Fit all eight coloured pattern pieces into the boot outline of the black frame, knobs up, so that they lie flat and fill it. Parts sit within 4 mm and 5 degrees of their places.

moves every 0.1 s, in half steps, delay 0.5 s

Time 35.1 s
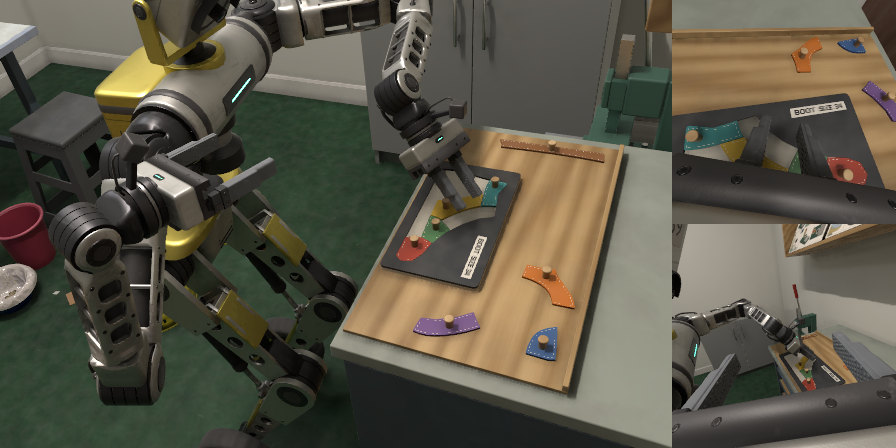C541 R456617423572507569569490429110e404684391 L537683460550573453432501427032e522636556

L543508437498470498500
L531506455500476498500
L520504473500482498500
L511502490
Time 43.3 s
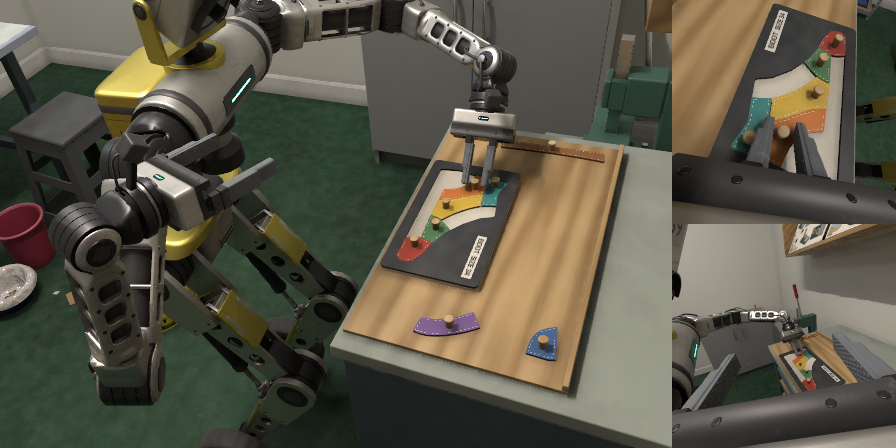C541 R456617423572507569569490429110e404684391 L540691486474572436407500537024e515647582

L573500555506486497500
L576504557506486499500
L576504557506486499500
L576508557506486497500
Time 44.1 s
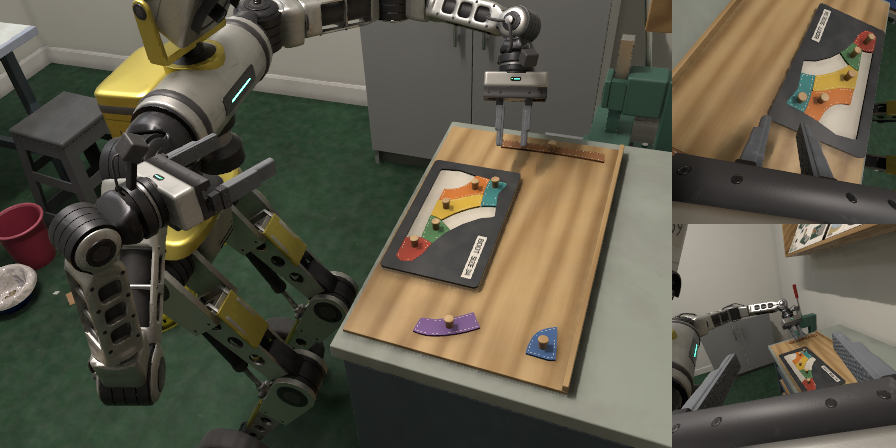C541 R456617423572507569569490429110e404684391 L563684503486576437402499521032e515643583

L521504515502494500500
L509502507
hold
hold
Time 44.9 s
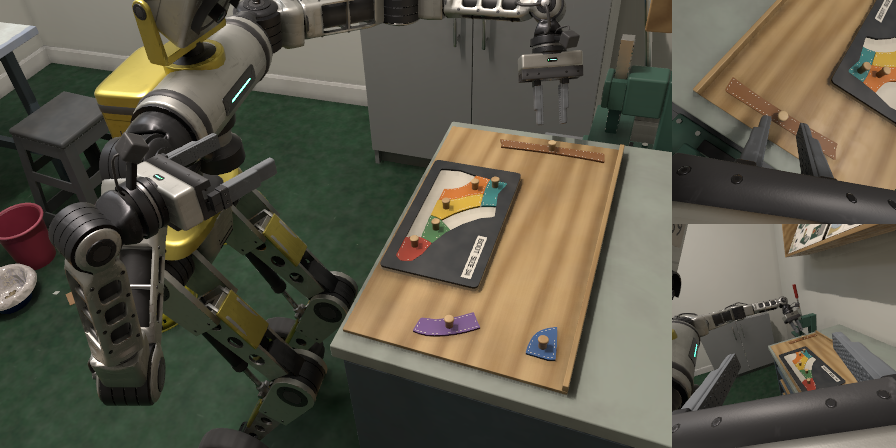C541 R456617423572507569569490429110e404684391 L582686518495579439400499507032e517642577

L499532478
L500528484502500498500
L498520490
L499510496500500500500
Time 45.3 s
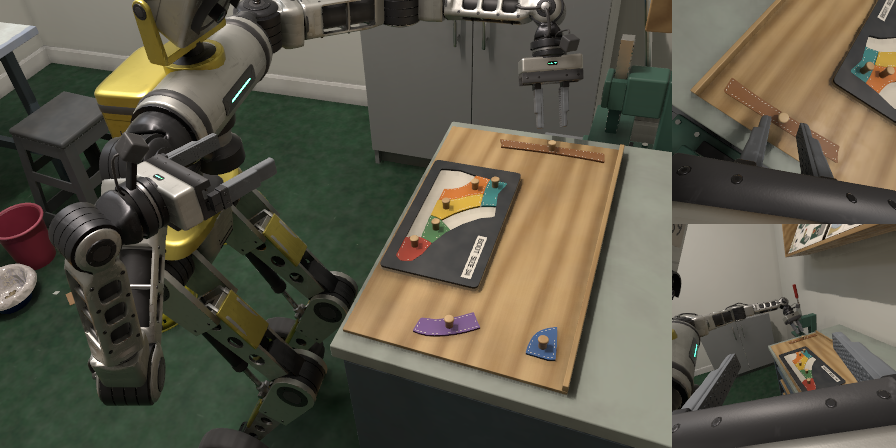C541 R456617423572507569569490429110e404684391 L582689515495579439400500507032e518643576

hold
hold
hold
L500500500500500500468
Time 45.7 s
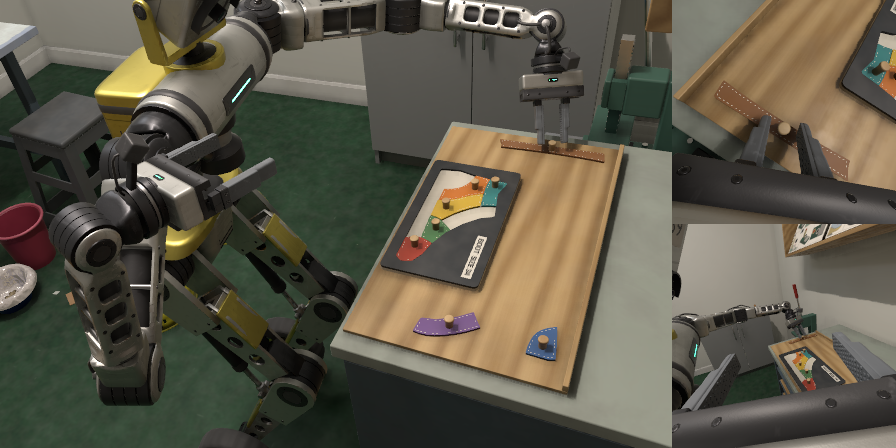C541 R456617423572507569569490429110e404684391 L582695512496580440400500507032e518646574

hold
hold
hold
L500492500
L500480500
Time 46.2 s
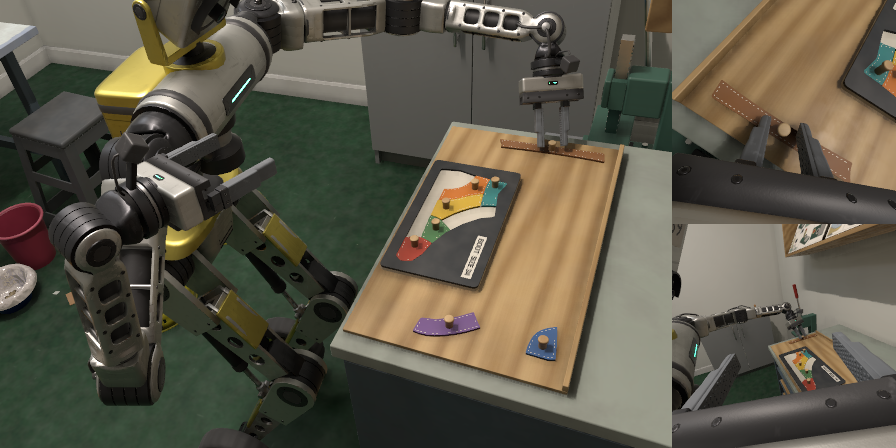C541 R456617423572507569569490429110e404684391 L582695512496580440400500507030e518646573

L498466498500496500500e496478515
L493454495500490500500
L482450489500482500500
L471460482500470500500
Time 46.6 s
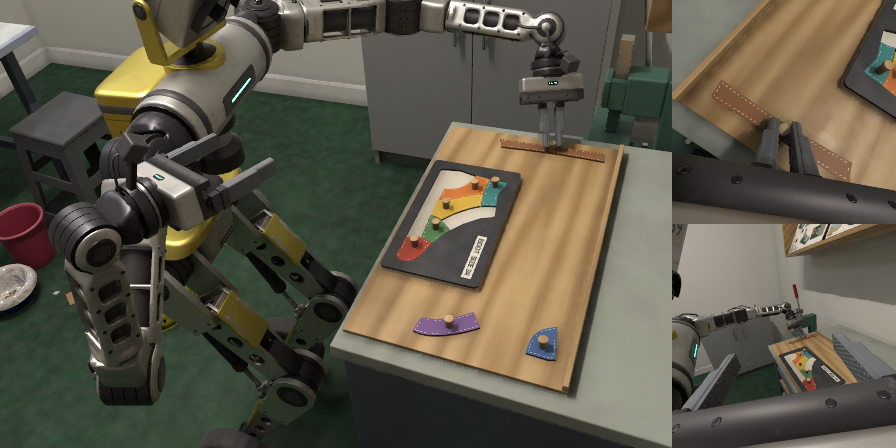C541 R456617423572507569569490429110e404684391 L582695512496580440400500507013e518646573

L458476476500464500500
L451488471498462500500
L447498470498462500500
L445500470500462500500
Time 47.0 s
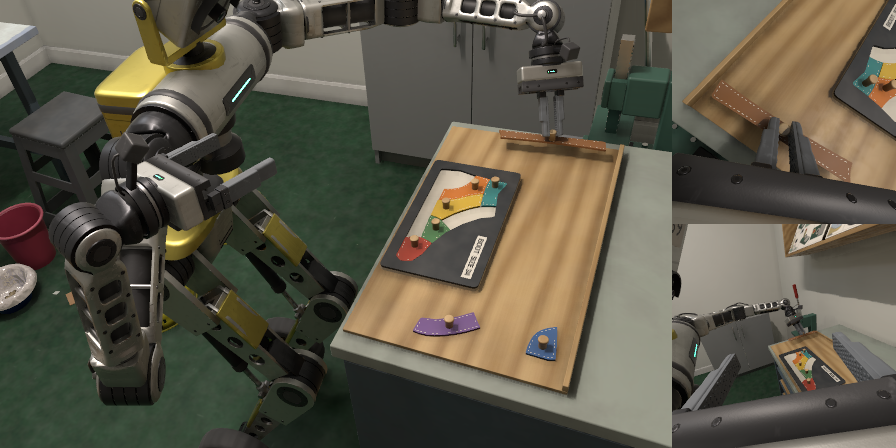C541 R456617423572507569569490429110e404684391 L580686511501580440400500499013e517641579

L443500470500462502500
L444498468498462502500
L445500470498462502500
L445500472500462502500
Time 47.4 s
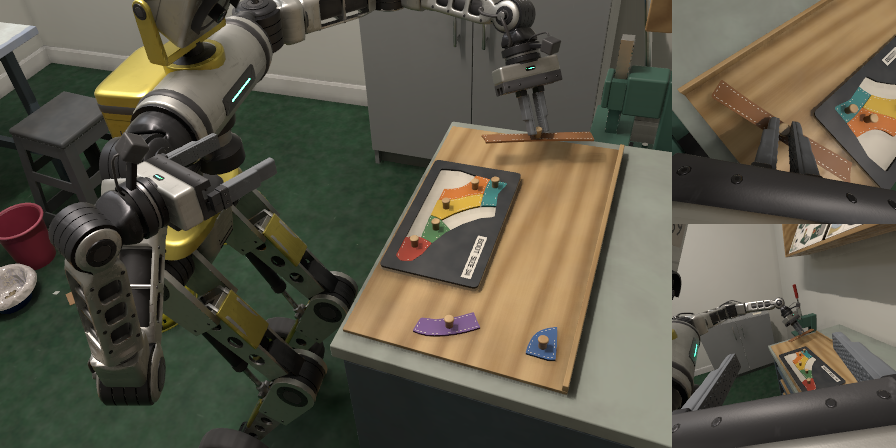C541 R456617423572507569569490429110e404684391 L570683505518580442404501472013e512638590

L445500472500462502500
L445500472500462500500
L445500472500460500500e522492460
L445500472500460500500e526494447
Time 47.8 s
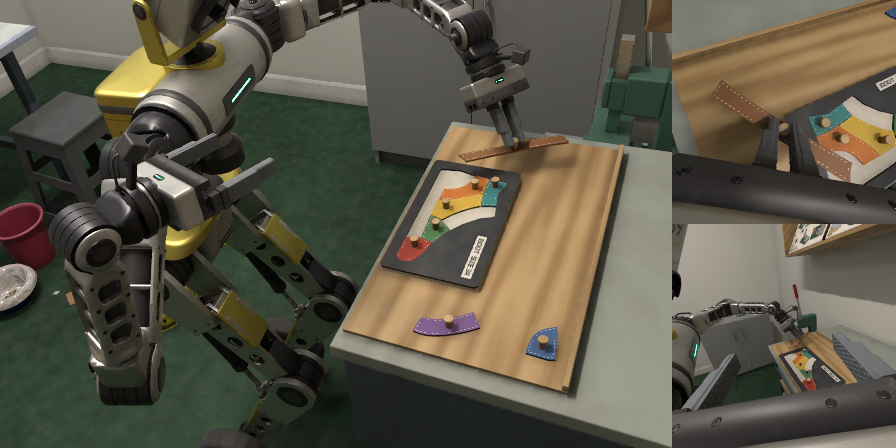C541 R456617423572507569569490429110e404684391 L558682499533580449416500447013e510635592

L445500472500460500500e528494435
L445504474500460500500
L443506474500462500500
L443510472500462502500
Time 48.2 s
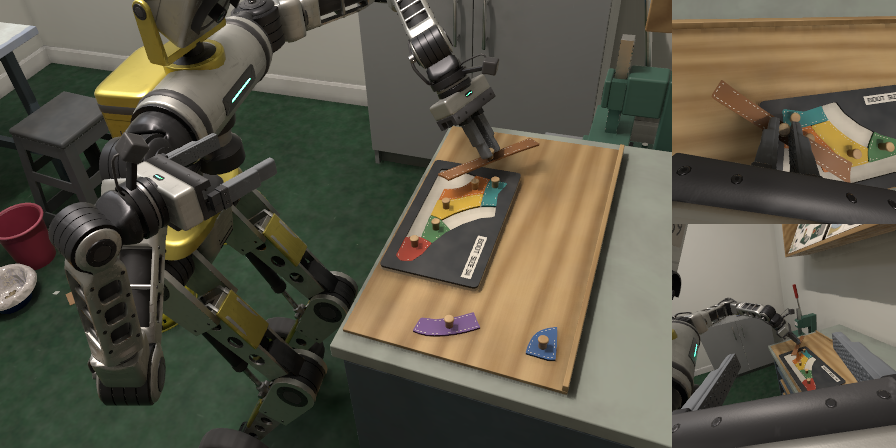C541 R456617423572507569569490429110e404684391 L546682493545580460434500425013e513634586

L445512474500462502500
L448514478500460500500
L457510482500466500500
L472508488500476500500
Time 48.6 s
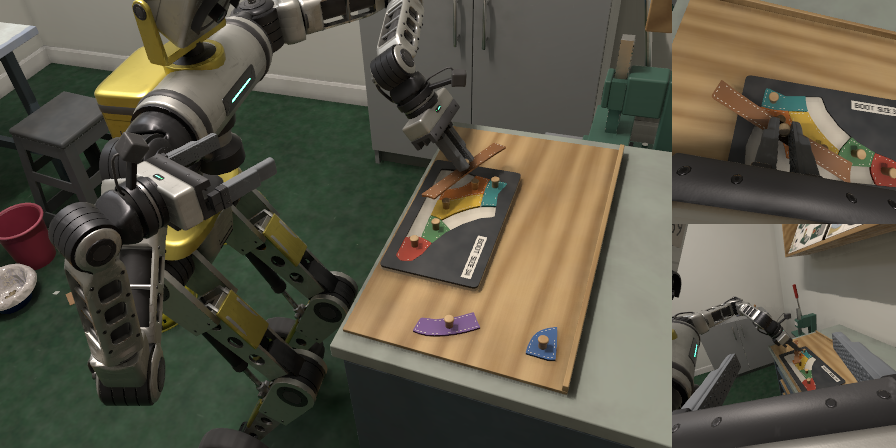C541 R456617423572507569569490429110e404684391 L534683487555579475458501409013e519633571

L487504494500484500500e501496467
L494502499500492500500e500488484
Le499488494
L500502500
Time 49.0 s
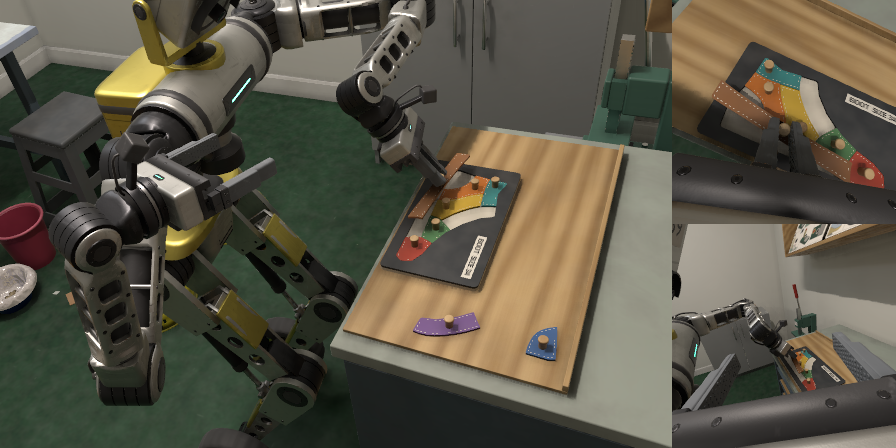C541 R456617423572507569569490429110e404684391 L523685482560580491484500401013e522636552

hold
L500500500500498500500
hold
hold
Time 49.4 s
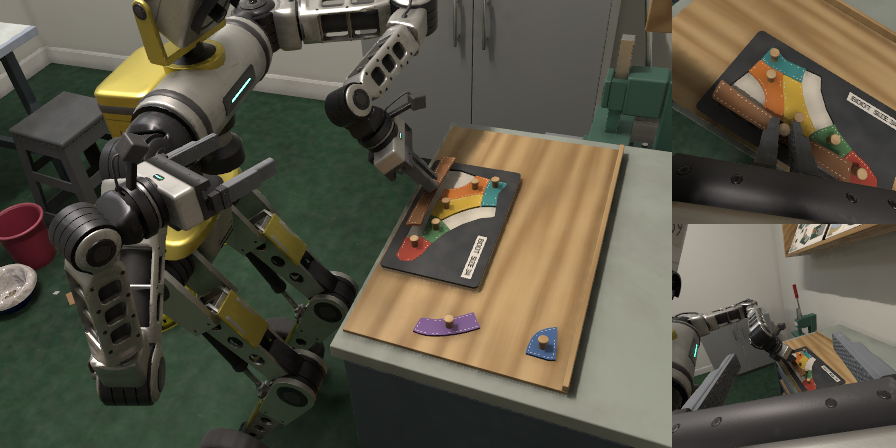C541 R456617423572507569569490429110e404684391 L521686482560580495491500400013e522635548

L500508500
L498516500
L498522500
L498524500
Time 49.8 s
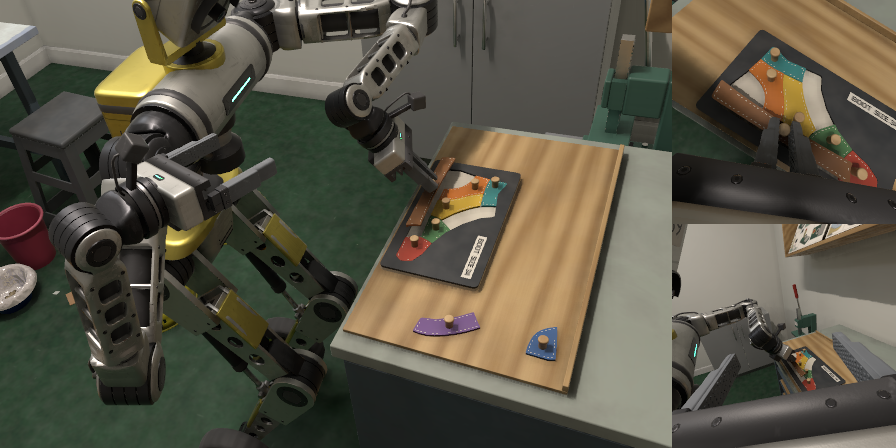C541 R456617423572507569569490429110e404684391 L521686482560580496492500400013e522635548

L500520500
L500514500
L500510500
L498506500
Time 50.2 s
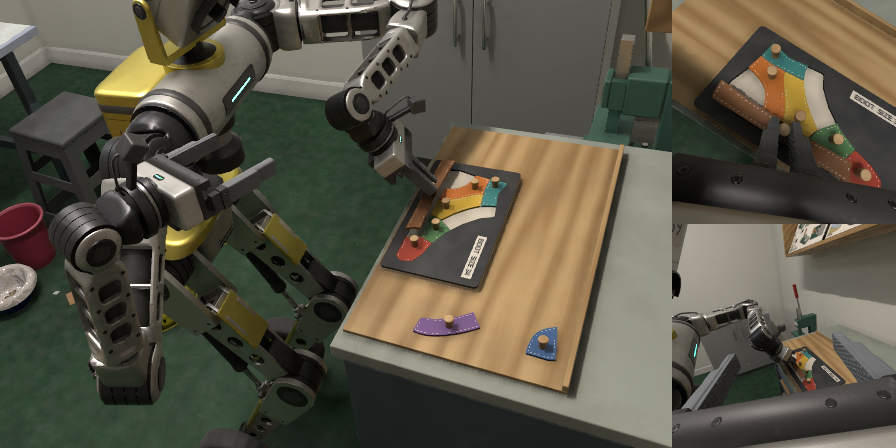C541 R456617423572507569569490429110e404684391 L521689482560580496492500400013e522636547

L498504500
hold
L500502500
hold
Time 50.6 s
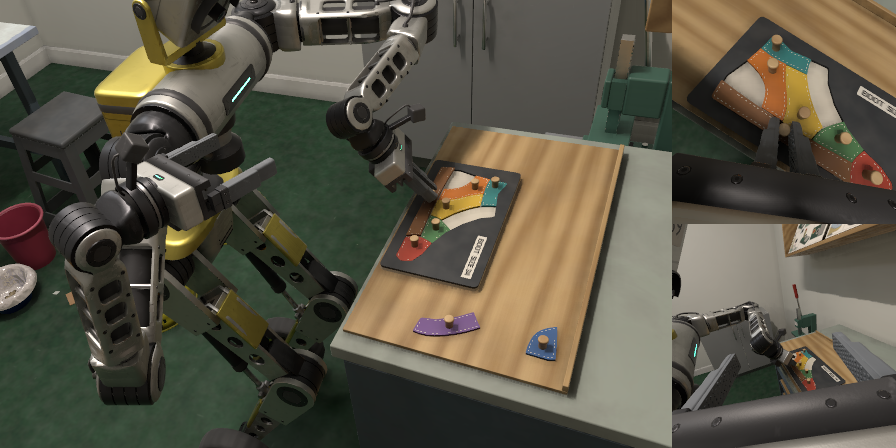C541 R456617423572507569569490429110e404684391 L521693482560580496492500400013e521638547

hold
L500502500500498500514
L500502500500498500511
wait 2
R506502497500502502484 L500494500
